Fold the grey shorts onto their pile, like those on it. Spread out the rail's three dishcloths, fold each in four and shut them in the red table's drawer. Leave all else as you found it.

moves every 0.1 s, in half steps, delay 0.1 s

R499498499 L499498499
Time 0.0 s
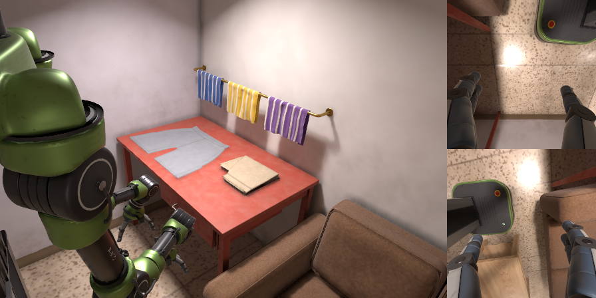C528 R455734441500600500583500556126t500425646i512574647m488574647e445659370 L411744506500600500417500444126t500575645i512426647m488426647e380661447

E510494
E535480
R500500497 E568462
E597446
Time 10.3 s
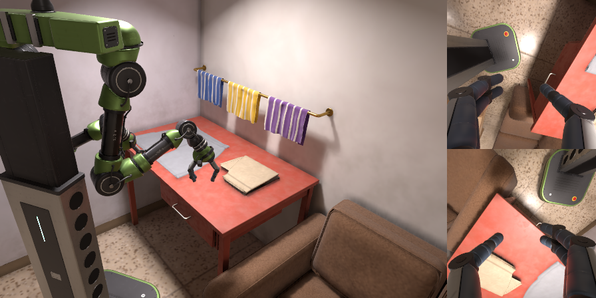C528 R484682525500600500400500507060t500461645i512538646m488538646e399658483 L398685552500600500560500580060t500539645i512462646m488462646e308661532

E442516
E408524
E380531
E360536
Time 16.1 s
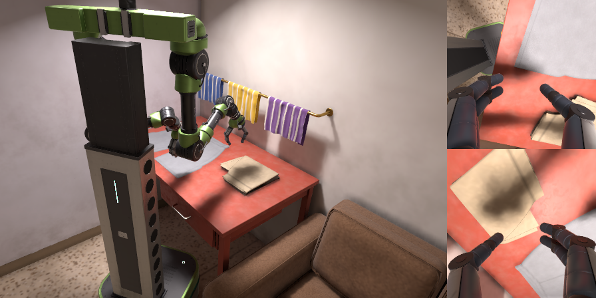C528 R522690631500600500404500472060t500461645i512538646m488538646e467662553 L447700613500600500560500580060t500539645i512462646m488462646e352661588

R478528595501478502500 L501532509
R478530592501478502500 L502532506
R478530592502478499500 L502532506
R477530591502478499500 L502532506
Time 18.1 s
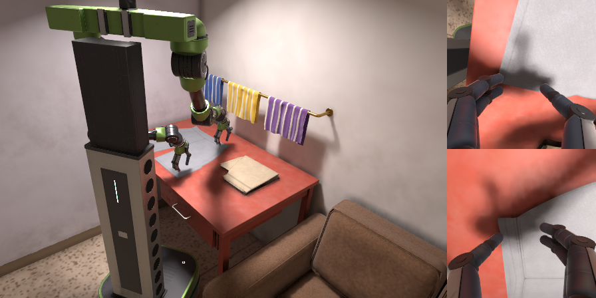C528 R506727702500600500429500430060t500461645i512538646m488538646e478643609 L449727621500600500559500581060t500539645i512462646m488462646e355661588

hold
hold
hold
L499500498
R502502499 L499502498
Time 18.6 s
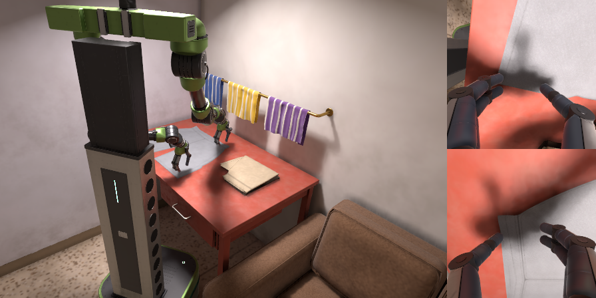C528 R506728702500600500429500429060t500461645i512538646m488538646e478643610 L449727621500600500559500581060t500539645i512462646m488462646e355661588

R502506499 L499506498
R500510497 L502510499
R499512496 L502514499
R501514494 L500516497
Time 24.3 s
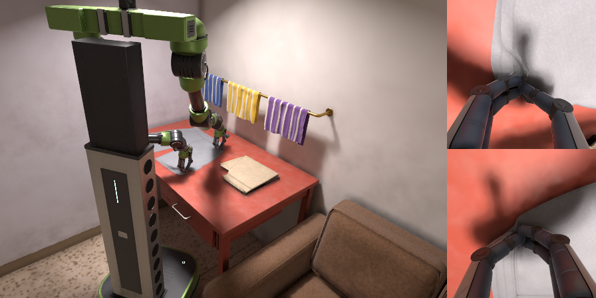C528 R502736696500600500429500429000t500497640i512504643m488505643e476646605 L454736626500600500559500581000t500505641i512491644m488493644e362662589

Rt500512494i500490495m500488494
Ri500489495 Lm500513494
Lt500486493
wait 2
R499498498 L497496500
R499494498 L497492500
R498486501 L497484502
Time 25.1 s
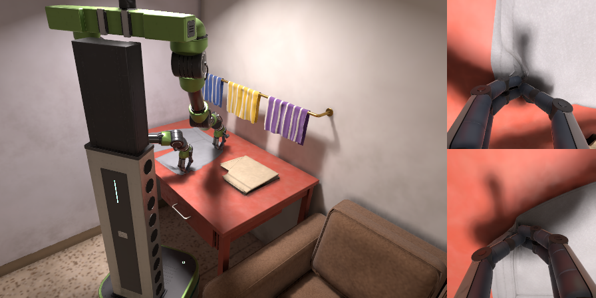C528 R501736696500600500429500429000t500498640i512503643m488505644e476646605 L454736626500600500559500581000t500505641i512492645m488493644e363662589

R497480502 L495476504i500514494m500514494
R495474504 L494468505t500486493
R492470503m500489495 L494464505
R494466505 L494462505
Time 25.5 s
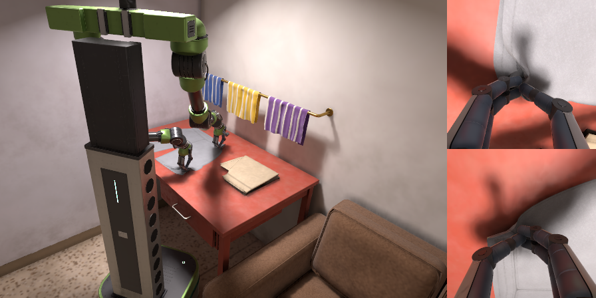C528 R501733697500600500429500429000t500499640i512503643m488503643e476647604 L453732627500600500559500581000t500505641i512492645m488493645e361662589

R494466505 L492462506t500485492i500514493
R496470505t500512494i500489495 L492466506m500514493
R495474504 L494470505
R497480502m500489495 L497476502
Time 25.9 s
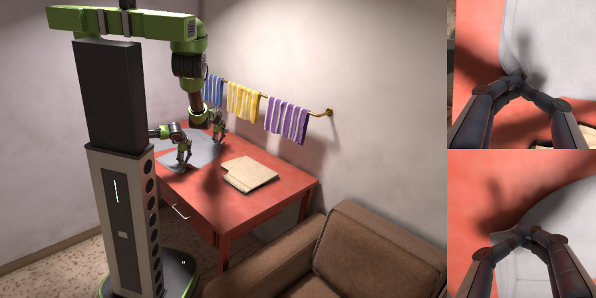C528 R500727698500600500429500429000t500499640i512503644m488503644e475648603 L452725629500600500559500581000t500505641i512492645m488493645e360662588

R496484501i500488494 L498482501
Rt500512493m500488494
hold
Rt500513493
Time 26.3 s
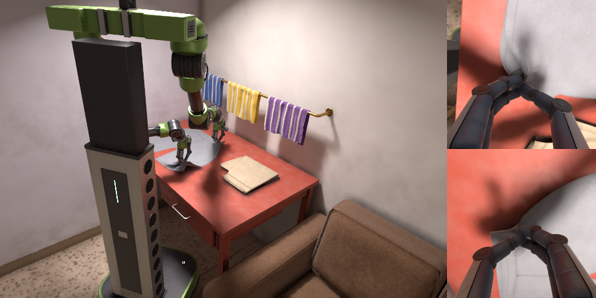C528 R499725698500600500429500429000t500499640i512503644m488502644e475648602 L452723629500600500559500581000t500505641i512492645m488493645e359661588

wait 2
R500494500 L498492501
R498490501i500487494 L497486502
R495482504 L494474505
R492478503 L493464508500498500500
R489472505m500488494 L490454510500496500500
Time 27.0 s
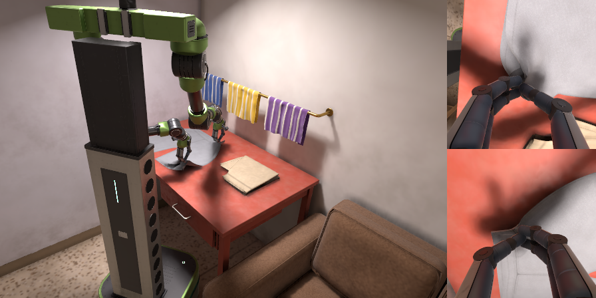C528 R499724698500600500429500429000t500499641i512503644m488503644e475648602 L452721630500600500559500581000t500505641i512492645m488493645e359661588

R489470508 L488448514500496500500
R488468511 L483446517500496500500
R487468512 L483444520500496500500
R487468512 L481446521500496500500
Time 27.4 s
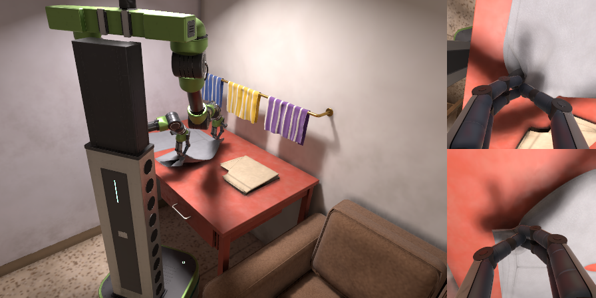C528 R497719700500600500429500429000t500499641i512503644m488502644e474647603 L449711633501600500557500582000t500505641i512492645m488493645e358661587

R485470513 L479448523501496502500
R486472515 L478450524501496502500
R485472516 L477452526501496502500
R486474515 L479456525500496500500
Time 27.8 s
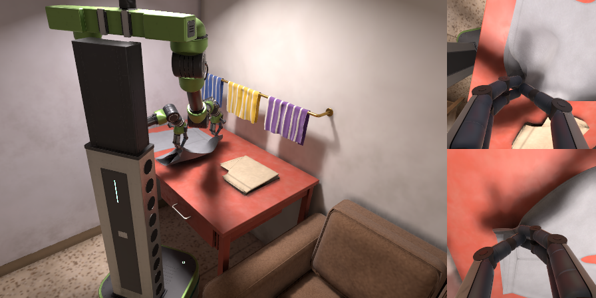C528 R495714703500600500429500429000t500499641i512503644m488502644e473646605 L446703637500600500555500583000t500505641i512492645m488493645e358661587

R488478514 L479462523500496500500
R490484510 L483472517
R492488506 L487480512
L492488506500498500500
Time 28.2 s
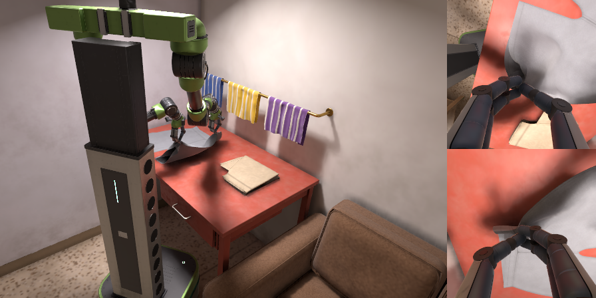C528 R493710706500600500429500429000t500499641i512503644m488502644e472645607 L443696641500600500553500585000t500505641i512492645m488493645e359661587

hold
R499498498
L500500497
hold
hold
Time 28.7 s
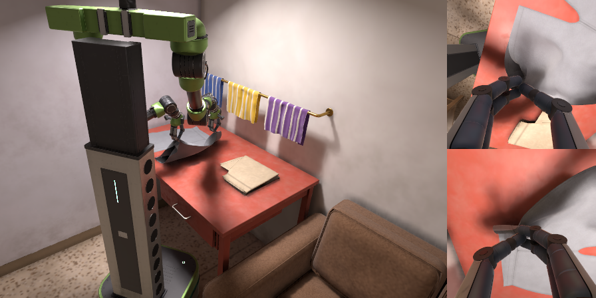C528 R492710706500600500429500429000t500499641i512503644m488502644e472645608 L442695642500600500552500585000t500505641i512492645m488493645e359661587

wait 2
B503504500
B508513500
B514524500
B520533500
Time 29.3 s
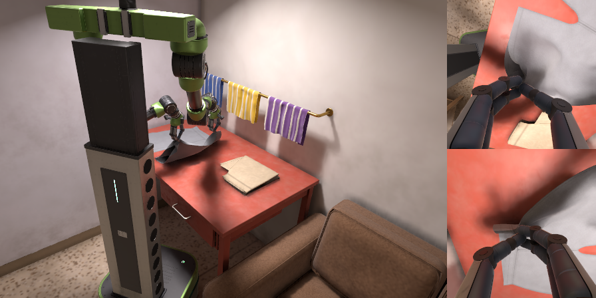C528 R492710707500600501429500429000t500499641i512503644m488502644e471644610 L441695643500600500552500585000t500505641i512492645m488493645e357661589

B526542500
B530549500
B533554500
R499498498 B534555500
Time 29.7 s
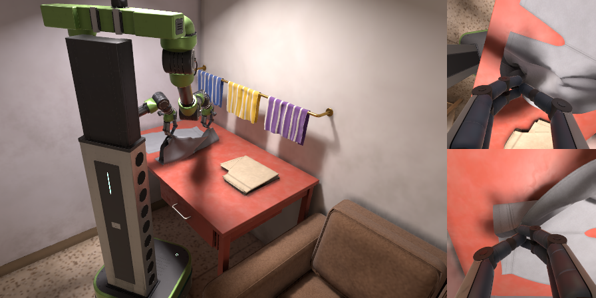C528 R476710726500600500429500429000t500499641i512502644m488502644e453644631 L425695662500600500552500585000t500505641i512492645m488493645e340661610

B534555500
B532553500
B530548500
B526542501
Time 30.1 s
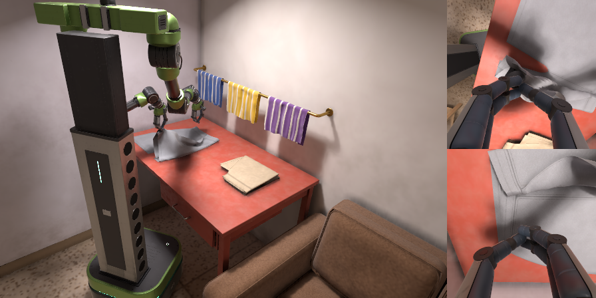C528 R460710745500600500429500429000t500499641i512502644m488502644e440644646 L410695681500600500552500585000t500505641i512492645m488493645e327661626

Rt500512493i500488494 B521534501
Rt500506497i500493497m500494497 B515524500
Rt500500501i500498499m500499499 B508513500
Rt500494503i500503501m500503501
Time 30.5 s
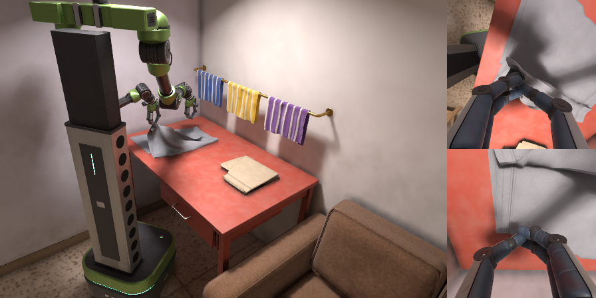C528 R448710759501600500429500429000t500499641i512503644m488503644e429645660 L398695695501600499552500585000t500505641i512492645m488493645e316661639

Rt500494502i500504501m500503501
Rt500495502
Ri500501501
Rt500506497i500494498m500495498
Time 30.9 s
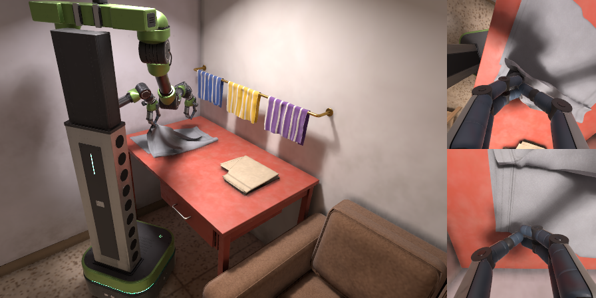C528 R449710758500600501429500429000t500493643i512506646m488506645e428644661 L398695694500600500552500585000t500504641i512492645m488493645e315661640

Rt500498502i500500501m500501502
Rt500500502i500499501m500499502
hold
Rt500502499i500498499m500497499
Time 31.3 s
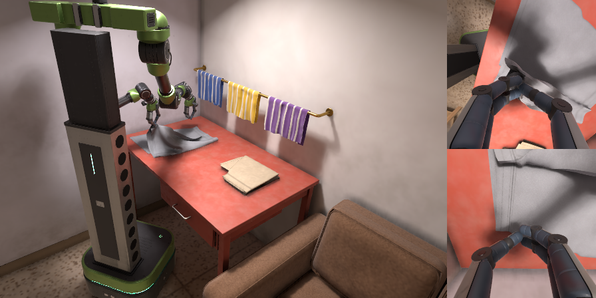C528 R448710760500600500429500429000t500493645i512505646m488506647e428644661 L398695695500600500552500585000t500504641i512492645m488493645e315661640

Rt500512494i500490495m500490495
Rt500519489i500483492m500484492
Rt500521488i500482491m500483491
Rt500518489i500484492
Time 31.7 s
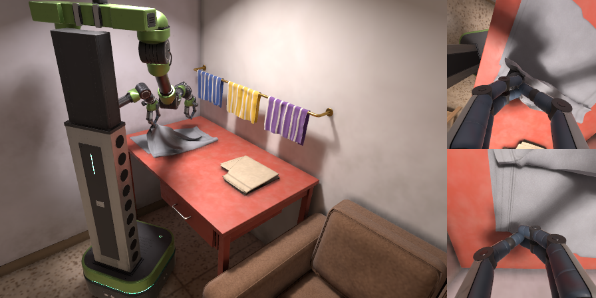C528 R448710759500600500429500429000t500497643i512502645m488502645e428644661 L398695695500600500552500585000t500504641i512492645m488493645e315661640

Ri500486492
Rt500516489m500486492
hold
Rt500515490i500487492m500487492
hold
Rt500514490i500488493m500488493
hold
Rt500513490
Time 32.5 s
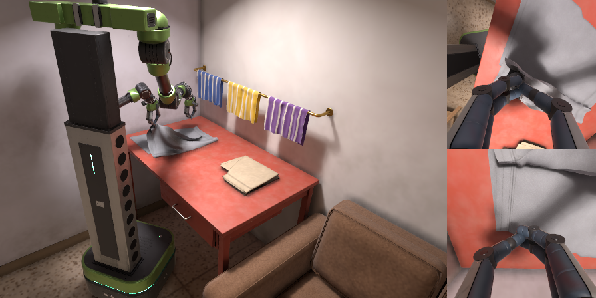C528 R448710759500600500429500429000t500498641i512501644m488501644e428644661 L398695695500600500552500585000t500504641i512492645m488493645e315661640

Rt500513491i500489494m500489494
hold
Rt500512492i500490494
Rm500490494
R500498497t500511492i500492495m500491495
R504498495t500498498i500505500m500505500
R510498490t500474504i500528505m500524504
R517498485t500463505i500534505m500539504
R526498481t500465504i500535503m500532503
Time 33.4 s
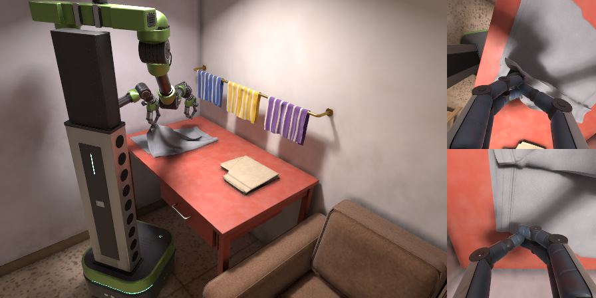C528 R449710759500600500429500429000t500492640i512507645m488506645e429645660 L398695695500600500552500585000t500504641i512492645m488493645e315661640

R534500475t500480501m500522500
R540500471i500510499m500509499
R547500466t500499500i500503499
R550502464i500500499m500501499
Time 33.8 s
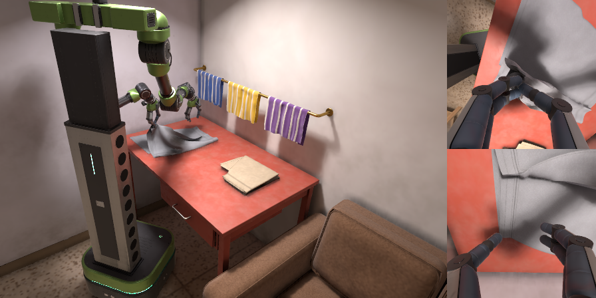C528 R454710755500600500430500429064t500459645i512540648m488539648e430647657 L398695695500600500552500585000t500504641i512492645m488493645e315661640

R549502462t500501501m500499500
R548502460i500499500m500499500
R548502460t500501501i500499500m500499500
R545504460t500501500
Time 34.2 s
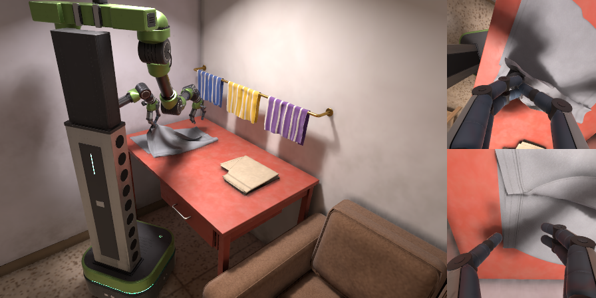C528 R464711748500600500429500429063t500459645i512540647m488539647e434650650 L398695695500600500552500585000t500504641i512492645m488493645e315661640

R544504458
R541504458t500501500i500499500m500499500
R541508458t500501500
R540512456
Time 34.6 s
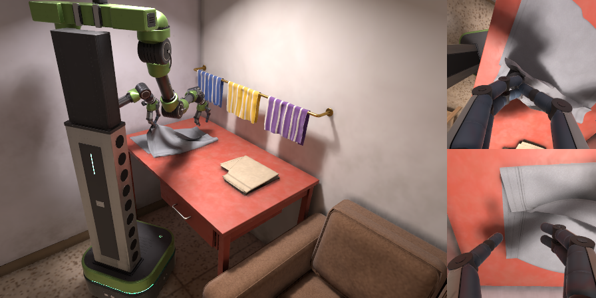C528 R472711741500600500430500429062t500460645i512539647m488539647e435653645 L398695695500600500552500585000t500504641i512492645m488493645e315661640

R540518456
R540520456
R538524457
R538524457
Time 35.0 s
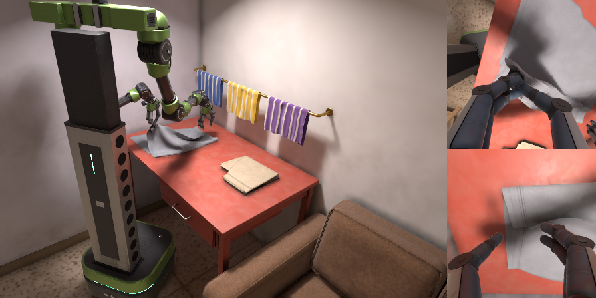C528 R479714734500600500430500429061t500461645i512539647m488539647e436654641 L398695695500600500552500585000t500504641i512492645m488493645e315661640

R534526458
R532524462
R525522467
R520520473
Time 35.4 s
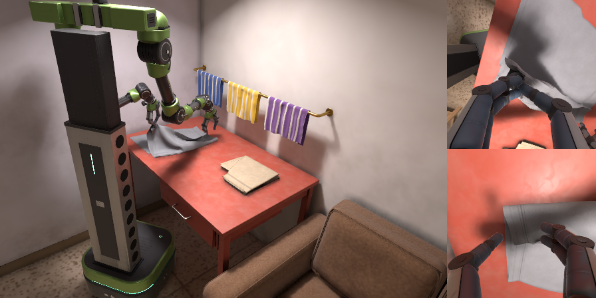C528 R486720727500600500429500429061t500461645i512539647m488539647e437656635 L398695695500600500552500585000t500504641i512492645m488493645e315661640

R515514479
R509508486
R504504492
hold
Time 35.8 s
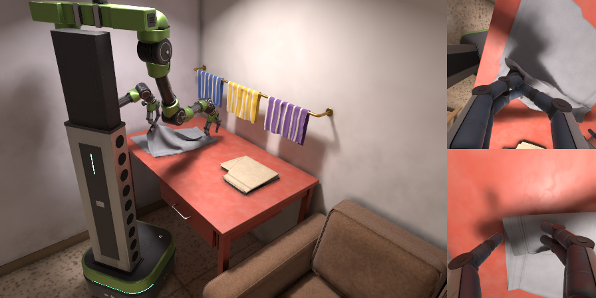C528 R489722723500600500430500429061t500461645i512539647m488539647e437657634 L398695695500600500552500585000t500504641i512492645m488493645e315661640

hold
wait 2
R499496498 L499498498
Re500512500 L499496498e505514504
Re500524500 Le508524504
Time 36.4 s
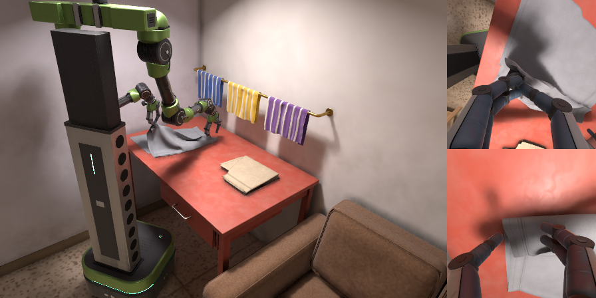C528 R489723723500600500429500429061t500461645i512539647m488539647e437657634 L398695695500600500552500585000t500504641i512492645m488493645e315661640

Re500536500 Le512536506
Re500540500 Le513540508
Re500544500 Le516544508
Re501546502 Le517548510
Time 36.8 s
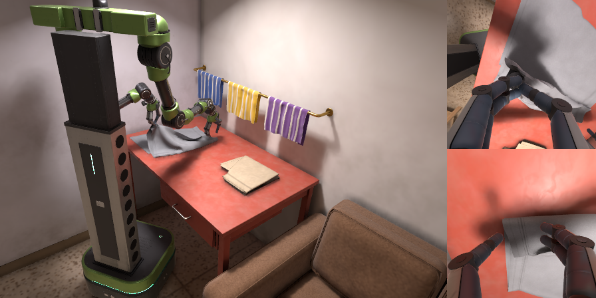C528 R489722723500600501429500429061t500461645i512539647m488538647e437664633 L398695695500600500552500585000t500504641i512492645m488493645e317669641

Re502546503 Le520548510
Re502544503 Le520546510
R499498498e502540503 L499500498e520540510
Re504532505 Le516534508
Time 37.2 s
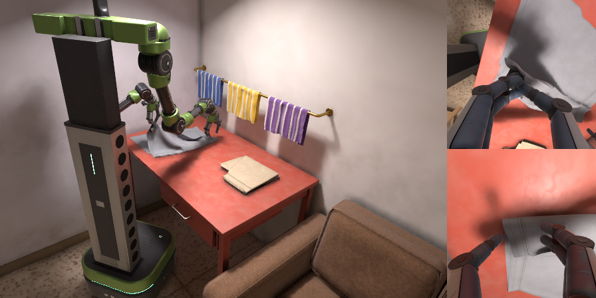C528 R489722723500600501429500429061t500461645i512539647m488538647e437672633 L398695695501600500552500585000t500504641i512492645m488493645e320677643

Re504524505 Le512526506
hold
hold
hold
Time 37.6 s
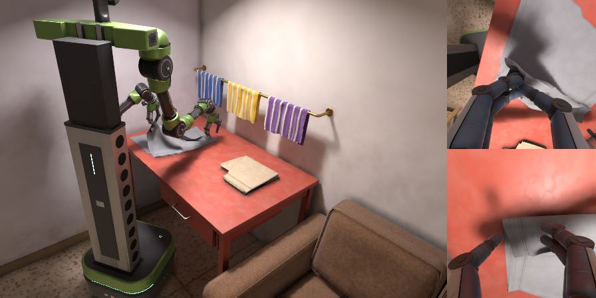C528 R489722723500600500429500429061t500461645i512539647m488538647e437675634 L398695695500600500552500585000t500504641i512492645m488493645e322680643

hold
R496500501500504500500
R494498502500508500500
R492496506500514500500
R489494508500520500500
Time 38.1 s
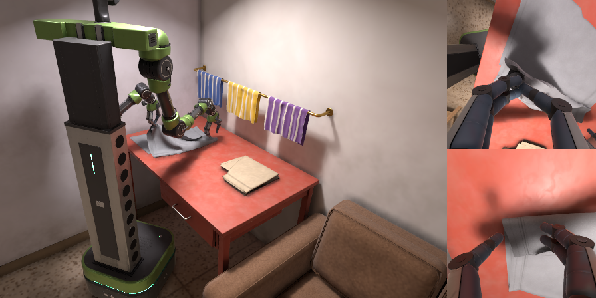C528 R489722723500600500427500431061t500461645i512539647m488538647e437675634 L398695695500600500552500585000t500504641i512492645m488493645e322680643

R485492513500528500500
R482492516500534500500
R480492517500540500500
R479494518500542500500
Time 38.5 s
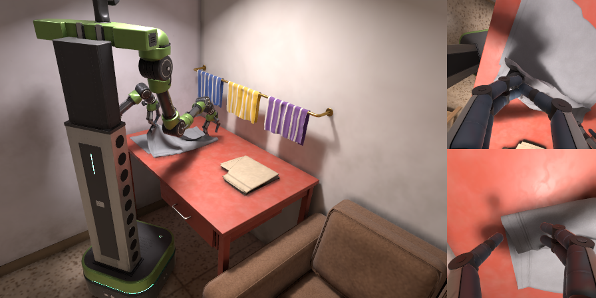C528 R486721726500600500417500445061t500461645i512539647m488538647e437674638 L398695695500600500552500585000t500504641i512492645m488493645e322680643

R481494519500542500500
R480496517500542500500
R482498516499542498500
R481498514499542498500
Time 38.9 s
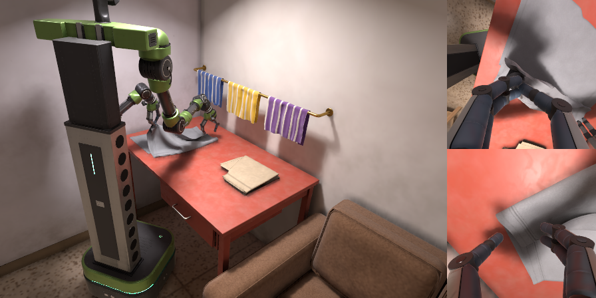C528 R483721729500600500405500468061t500461645i512539647m488538647e437672643 L398695695500600500552500585000t500504641i512492645m488493645e322680643

R482498513499542498500
R482498513499542498500
R484502512499542496500
R484504512499542496500
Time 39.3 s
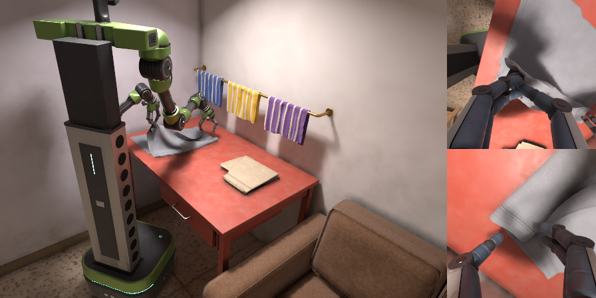C528 R480721732501600500400501491061t500461645i512539647m488538647e436670648 L398695695500600500552500585000t500504641i512492645m488493645e322680643

R485508511499542496500
R485510511499542496500
R487512509499540496500
R486514508499538496500
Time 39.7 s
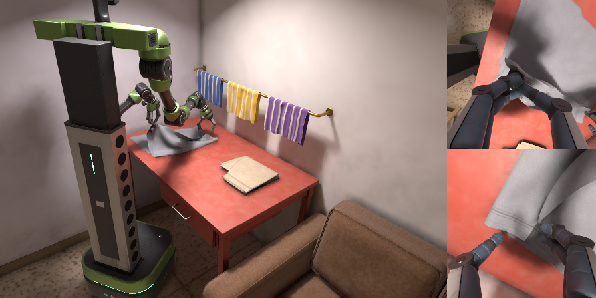C528 R478722734503600499402503517061t500461645i512539647m488538647e436666654 L398695695500600500552500585000t500504641i512492645m488493645e322680643

R489512505499534498500
R491510504499528498500
R492506503499522498500
R496504501499514498500
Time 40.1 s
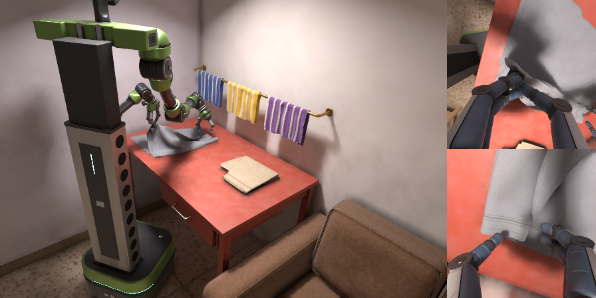C528 R476725735505600498408505538061t500461645i512539647m488538647e437663659 L398695695500600500552500585000t500504641i512492645m488493645e322680643

R497502500502508499500
hold
hold
hold
